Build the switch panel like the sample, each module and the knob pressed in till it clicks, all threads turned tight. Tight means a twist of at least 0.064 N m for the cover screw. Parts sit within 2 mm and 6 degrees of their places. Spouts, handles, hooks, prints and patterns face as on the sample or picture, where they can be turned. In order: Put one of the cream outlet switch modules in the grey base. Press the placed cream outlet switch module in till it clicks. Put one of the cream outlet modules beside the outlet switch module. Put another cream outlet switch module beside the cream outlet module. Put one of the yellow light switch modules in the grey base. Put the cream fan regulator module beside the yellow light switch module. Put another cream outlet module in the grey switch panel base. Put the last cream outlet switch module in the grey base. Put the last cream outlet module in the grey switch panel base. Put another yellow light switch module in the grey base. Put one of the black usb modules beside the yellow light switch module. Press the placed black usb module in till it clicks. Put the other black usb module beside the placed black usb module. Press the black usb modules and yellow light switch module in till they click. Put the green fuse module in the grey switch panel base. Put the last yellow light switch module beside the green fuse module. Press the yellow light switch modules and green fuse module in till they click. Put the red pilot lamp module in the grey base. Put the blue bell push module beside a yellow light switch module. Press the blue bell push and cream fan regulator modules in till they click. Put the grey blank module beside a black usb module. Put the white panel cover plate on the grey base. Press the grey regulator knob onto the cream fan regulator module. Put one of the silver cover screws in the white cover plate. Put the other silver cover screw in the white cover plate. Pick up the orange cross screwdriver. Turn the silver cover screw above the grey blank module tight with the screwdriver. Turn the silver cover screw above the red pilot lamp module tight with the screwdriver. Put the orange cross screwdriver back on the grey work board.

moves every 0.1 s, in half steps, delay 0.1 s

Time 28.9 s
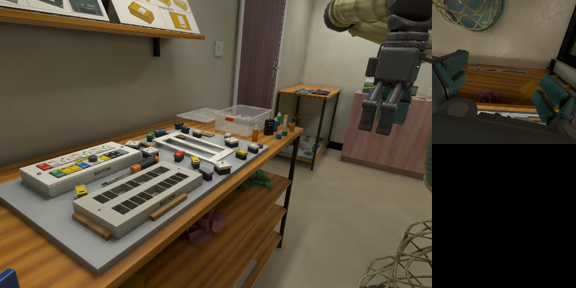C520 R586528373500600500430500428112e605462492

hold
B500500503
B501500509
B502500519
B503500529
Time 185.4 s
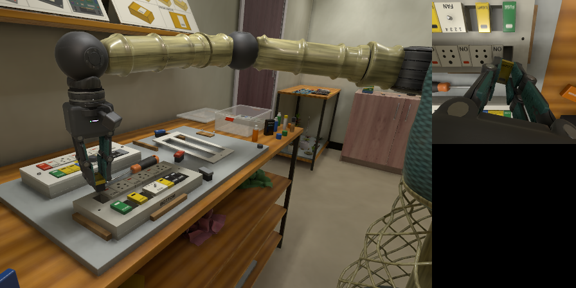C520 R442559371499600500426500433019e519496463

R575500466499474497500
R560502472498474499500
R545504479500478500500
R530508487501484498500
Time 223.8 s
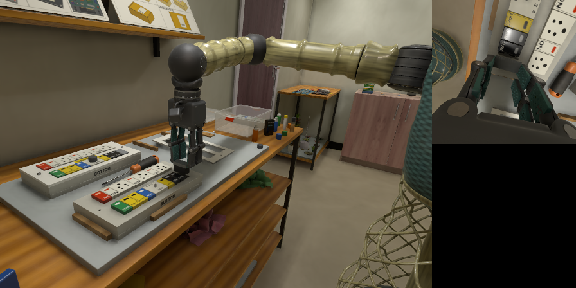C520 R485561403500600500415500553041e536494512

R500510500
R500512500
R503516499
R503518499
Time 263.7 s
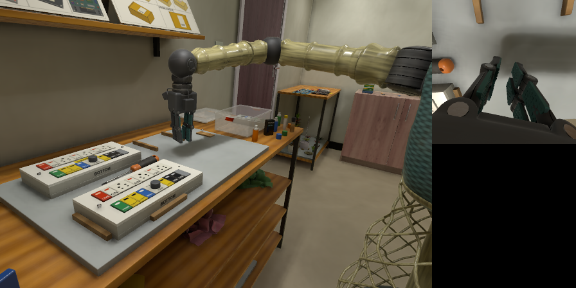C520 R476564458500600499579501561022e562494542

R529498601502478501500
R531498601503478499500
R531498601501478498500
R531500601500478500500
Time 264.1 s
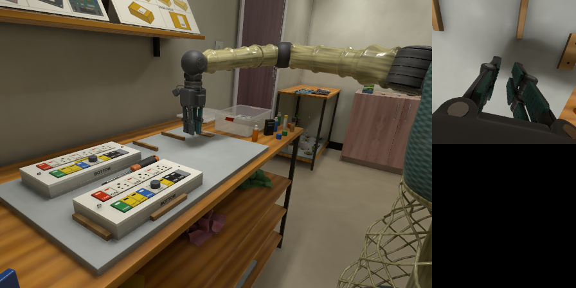C520 R482564480500600500568500573022e577497555

R532500600500478500500
R530504599501478498500
R528510596503478499500
R523518580502478501500
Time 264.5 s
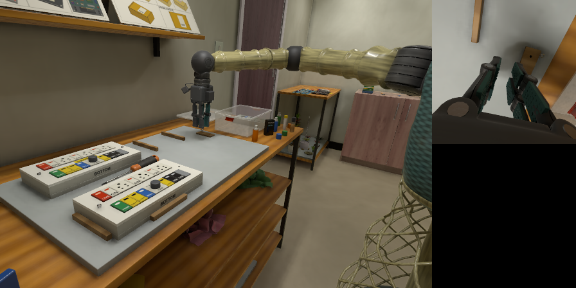C520 R489565503500600499554501584022e593501564

R519522561500480500500
R514520541500484500500
R509514522502488501500
R506504508
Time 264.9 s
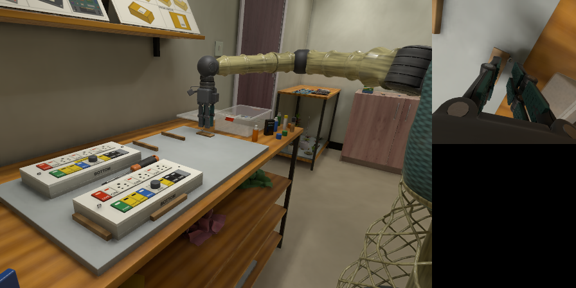C520 R493570518500600499540501592022e604503568

R503498499501498498500
hold
R500496494502500501500
hold
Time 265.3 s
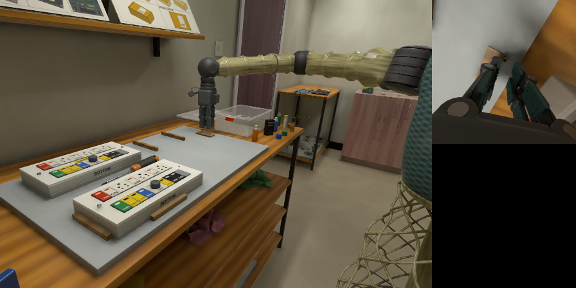C520 R493570519500600499538500592022e603503568

hold
hold
hold
R501502496
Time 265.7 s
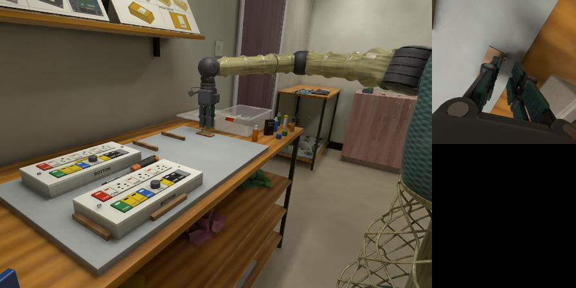C520 R493570519500600500539500592022e603503568

R501502496
hold
hold
R500502500
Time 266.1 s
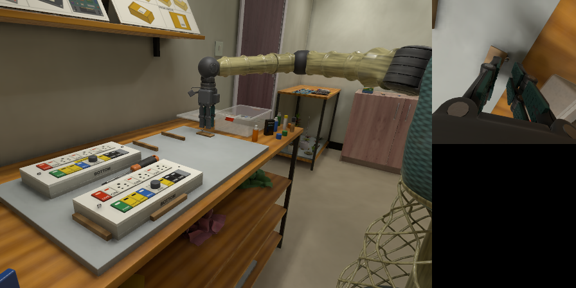C520 R493570518500600500538500592022e603503568

hold
R500504500
R500508500
R500514500
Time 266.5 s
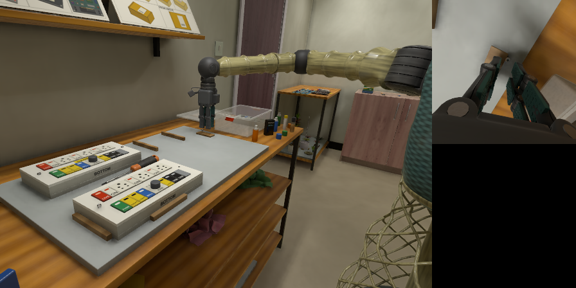C520 R493570518500600500539500592022e603503568

R500518500
R500516500
R501510498
hold
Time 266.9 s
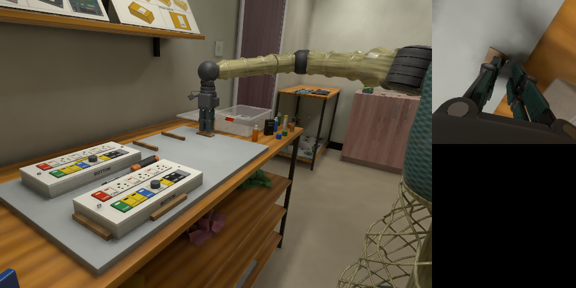C520 R493574518500600500539500592022e603504568

R501500496
hold
hold
R501496496500500500478
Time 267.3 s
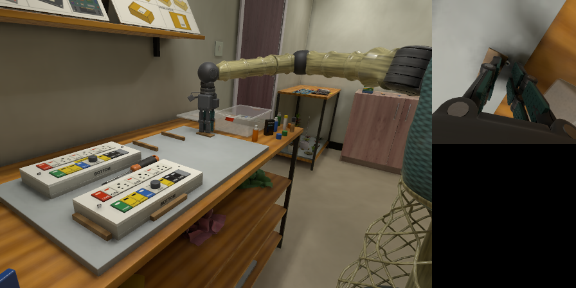C520 R493575518500600500539500592022e603504568

hold
hold
hold
hold
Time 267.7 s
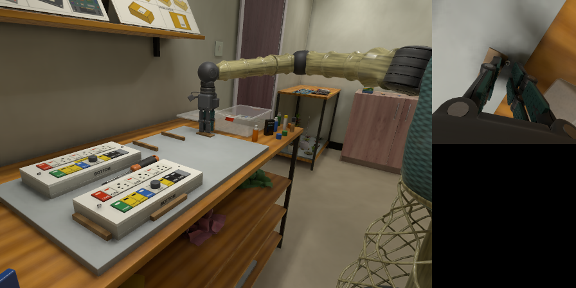C520 R493574518500600500539500592019e603504568

hold
hold
hold
hold
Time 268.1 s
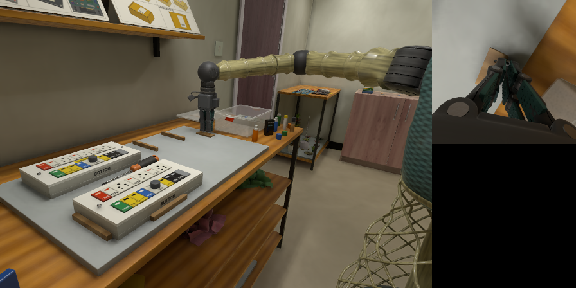C520 R493574518500600500539500592007e603504568

hold
hold
R502500501
R501500503
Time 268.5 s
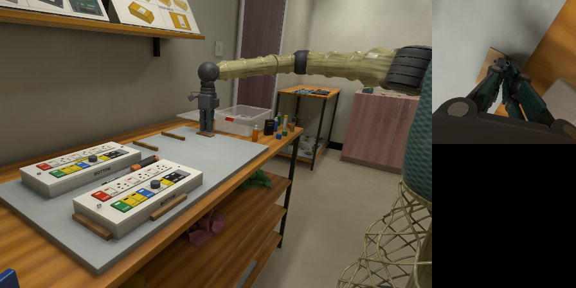C520 R493574518500600500539500592007e603504568

hold
hold
R500500500
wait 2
R500496500
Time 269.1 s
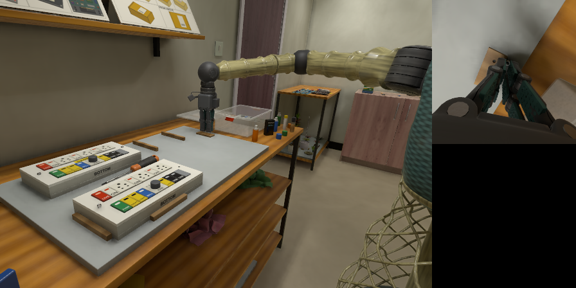C520 R493574518500600500539500592007e603504568

R500490500
R501480498
R503472499
R501470498
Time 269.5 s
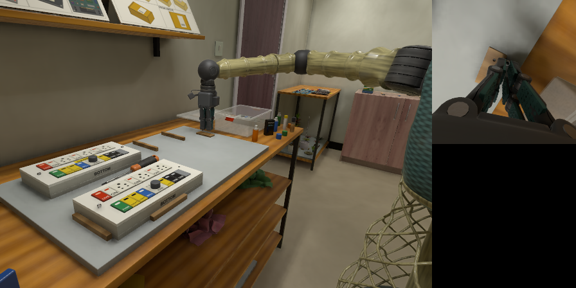C520 R493572519500600500539500592007e603504568

R499470496500498500500
R501464485500492500500
R499460472500484500500
R496472450500474500500
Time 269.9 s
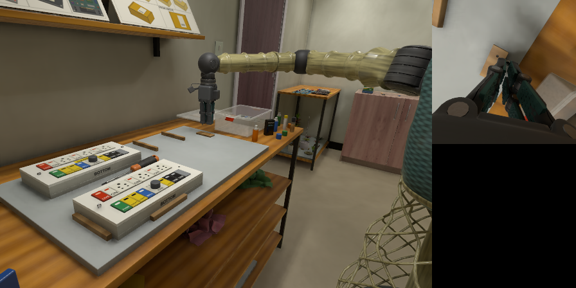C520 R493565517500600500535500594007e603503568

R493488428500466500500
R489498408500464500500
R490498393500464500500e443494476
R490498387500464500500
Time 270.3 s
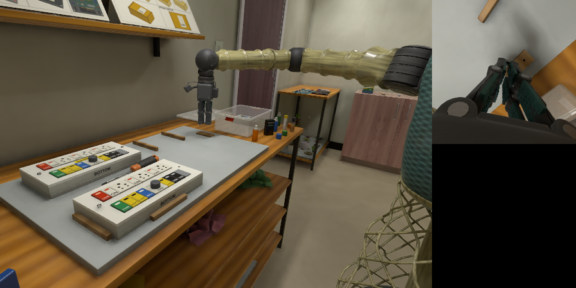C520 R491562501500600500510500599007e596500565

R488500386500464500500
R487498390500464500500
R489500391498464499500
R488502392498464499500
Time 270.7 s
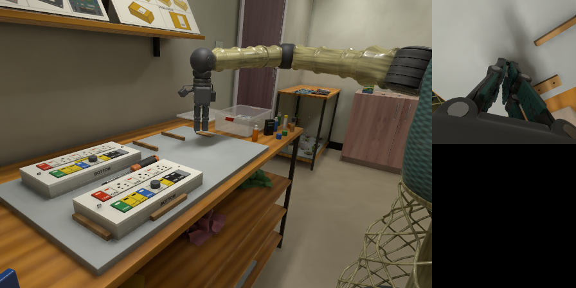C520 R489562476500600501482499598007e581498557

R487502396498464499500
R486502398498464499500e435492450
R488500392497464501500e433494443
R489500389499464502500e431492436
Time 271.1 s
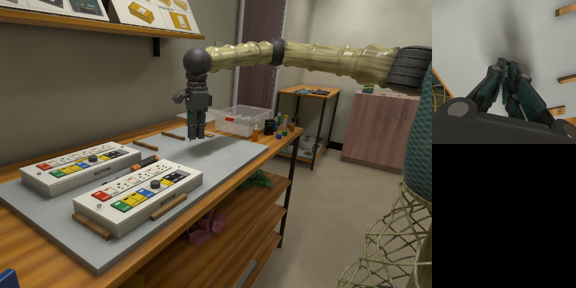C520 R486562453501600500456500590007e566495546

R489498389500462500500e433490435
R488498392500462500500e433490429
R488500399498464499500e441490431
R492500413497464501500e451496439
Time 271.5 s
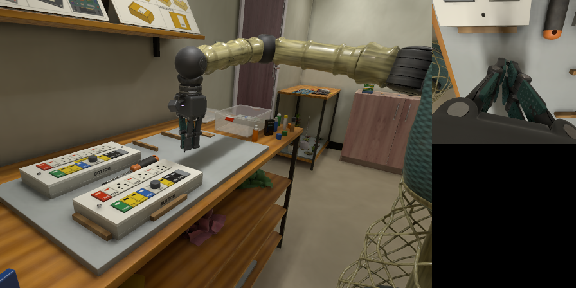C520 R484562429500600501432500574007e551492531

R494500430499466502500e466500457
R497506454499472502500
R496508473498480499500
R498504487498490499500
